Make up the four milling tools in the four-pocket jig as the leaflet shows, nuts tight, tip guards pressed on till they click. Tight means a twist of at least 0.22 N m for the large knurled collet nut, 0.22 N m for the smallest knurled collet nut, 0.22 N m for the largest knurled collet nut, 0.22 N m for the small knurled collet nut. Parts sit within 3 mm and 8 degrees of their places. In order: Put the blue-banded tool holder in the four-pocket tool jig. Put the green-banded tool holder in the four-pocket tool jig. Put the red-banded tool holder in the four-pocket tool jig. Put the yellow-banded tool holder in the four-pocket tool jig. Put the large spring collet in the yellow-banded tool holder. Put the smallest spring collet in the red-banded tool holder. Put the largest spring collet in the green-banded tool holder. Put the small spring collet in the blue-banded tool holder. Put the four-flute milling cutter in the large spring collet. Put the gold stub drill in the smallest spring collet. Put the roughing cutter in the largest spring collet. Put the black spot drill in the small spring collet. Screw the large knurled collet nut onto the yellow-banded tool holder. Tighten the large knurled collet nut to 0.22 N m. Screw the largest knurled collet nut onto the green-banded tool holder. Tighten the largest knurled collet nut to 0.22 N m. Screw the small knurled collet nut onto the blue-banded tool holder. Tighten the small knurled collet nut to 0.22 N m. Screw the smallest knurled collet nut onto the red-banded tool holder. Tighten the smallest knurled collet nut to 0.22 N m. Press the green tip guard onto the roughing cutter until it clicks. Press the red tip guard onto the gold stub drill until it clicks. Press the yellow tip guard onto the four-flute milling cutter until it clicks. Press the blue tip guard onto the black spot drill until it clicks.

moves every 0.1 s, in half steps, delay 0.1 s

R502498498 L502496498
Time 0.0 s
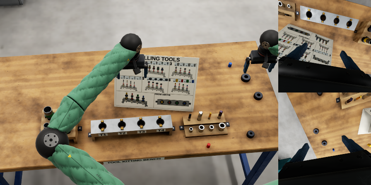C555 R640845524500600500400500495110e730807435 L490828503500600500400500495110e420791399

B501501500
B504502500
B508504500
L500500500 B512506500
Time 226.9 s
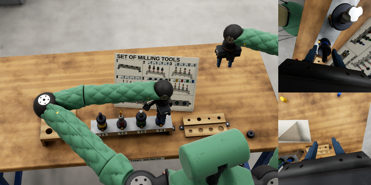C555 R602847536500600500599500513047e706776464 L524874479500600500470500596049e400823459

L500496498500422500500
L502496498500406500500e500496502
L502498498502406500500
L500498498502402500500
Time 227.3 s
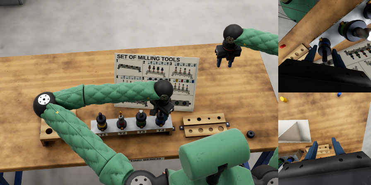C555 R602847536500600500599500513047e706776464 L524873479500600500423500564049e400822459

L500498498500404500500e498498500
L500496498500406498500
L500498498500402500500
L500498498500402500500e505498503
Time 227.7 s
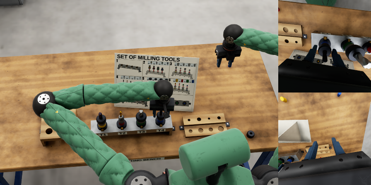C555 R602847536500600500599500513047e706776464 L524874479500600500400500496049e400821459

L502498498500404500500
L500498498500404498500e500496498
L500498498500404498500
L500496498500404500500
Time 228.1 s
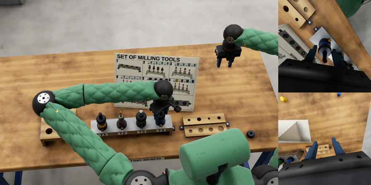C555 R602847536500600500599500513047e706776464 L524874479500600500429500429049e400819459

L499496496500412500500e502500502
L500498498500446500500
L500498498500480500500
hold
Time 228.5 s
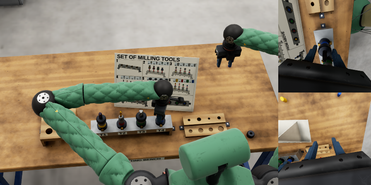C555 R602847536500600500599500513047e706776464 L524874479500600500474500404049e400818459

L500498498500500500460
L500498498500500500460
L501498496500500500460
L501496496500500500460
L500496498502506500490
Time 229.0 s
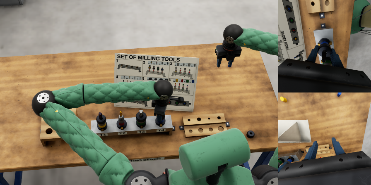C555 R602847536500600500599500513047e706776464 L524874479500600500474500403040e400818459

L500498498500538500490
L500498498500570500490e505508503
L500496498500582500500
L500496498500586500500
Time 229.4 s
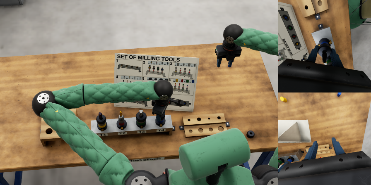C555 R602847536500600500599500513047e706776464 L524874479500600500449500414040e400819459

L500496498500584500500e500508502
L500496498500586500500
L500496498500586500500
L500496498502582500500e502504502
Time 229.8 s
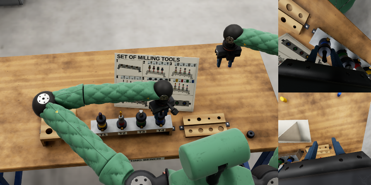C555 R602847536500600500599500513047e706776464 L524874479500600500407500463040e400820459

L500496498502576500500
L500498498500566500500
L500498498500556500500
L500496498500544500500
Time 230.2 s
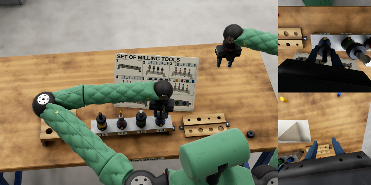C555 R602847536500600500599500513047e706776464 L524874479500600500402500520040e400821459

L500496498500538500500
L500496498500534500500
L500496498500532500500e502498502
L500496498500532500500
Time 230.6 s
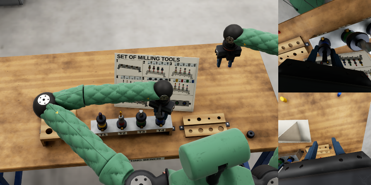C555 R602847536500600500599500513047e706776464 L524874479500600500412500548040e400822459

L500496498500524500500
L500498498500498500500
hold
hold
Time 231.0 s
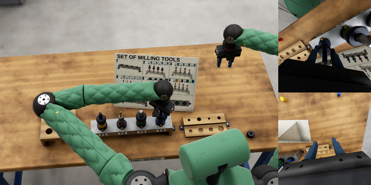C555 R602847536500600500599500513047e706776464 L524874479500600500419500558040e400822459

hold
hold
L500498498500500500515
hold
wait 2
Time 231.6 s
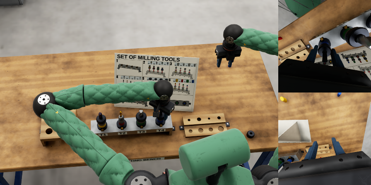C555 R602847536500600500599500513047e706776464 L524874479500600500418500557053e400822459

L500496498
L500478498500492500500
L500452498500480500500
L502428498500460500500e502462500
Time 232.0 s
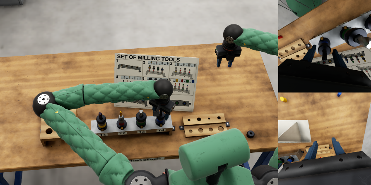C555 R602847536500600500599500513047e706776464 L524871479500600500415500553055e400821459

L502412498500440500504e506448499
L517424495500436500500e521454512
L540448495500440500506e538462532
L568480493500434500500e561472554
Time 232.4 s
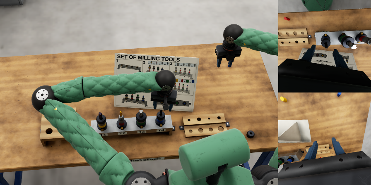C555 R602847535500600500599500513047e706776464 L526855478500600500401500513061e401810459

L590510491500426500500e580478569
L602526491500418500500e595484576
L602530491500416500500e599486571
L602532489500418498500e600492565
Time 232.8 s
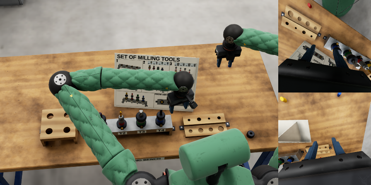C555 R602847536500600500599500513047e706776464 L546858477500600500410500456061e418803473

L599532488502418498500e603498560
L599534488502416498500e606498556
L600534490500416498500e607496549
L598532492500418498500
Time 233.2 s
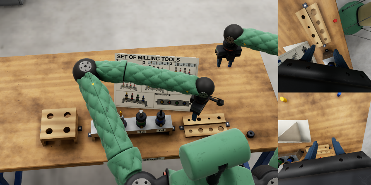C555 R603847536500600500599500513047e706776464 L569865475500600500453500412061e442800487

L600532490502416500500
L600534490502416500500
L598532490502418498500
L596532490500418498500e602508522
